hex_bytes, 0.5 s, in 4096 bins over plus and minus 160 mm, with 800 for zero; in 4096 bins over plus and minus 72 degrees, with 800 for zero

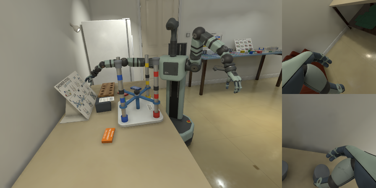R -590 455 1381, -16 91 -38, -92 0 38, 56, tips 12 5 104, 20 74 105, 5 74 105, -8 34 55. L 573 355 827, 1 100 1, -21 -1 98, 57, tips 13 -4 104, 20 -74 105, 5 -74 105, -8 -34 55. Base. Camera 521, -2 40 92, 100 5 0

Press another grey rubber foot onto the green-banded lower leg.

7128249EE8008008004B8800800800800800800800800800800800800800800800800800800495800800800800800800800800800800800800800800800
